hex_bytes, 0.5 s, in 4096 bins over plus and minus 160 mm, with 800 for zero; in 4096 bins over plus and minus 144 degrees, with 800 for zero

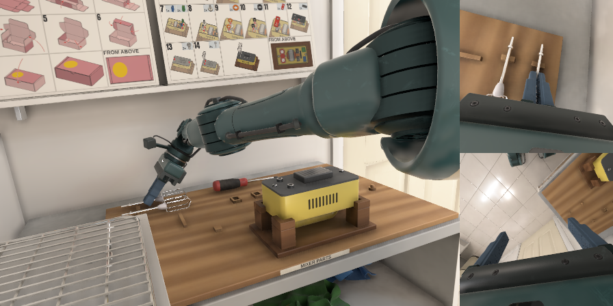R 485 -23 615, 0 100 0, -99 0 16, 110. L -240 303 765, -60 77 -22, -34 0 94, 4. Base. Camera 1213, -2 25 97, 100 9 0

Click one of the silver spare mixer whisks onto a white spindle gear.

8008008008008008000008886145E480276C7FEFEF800800800
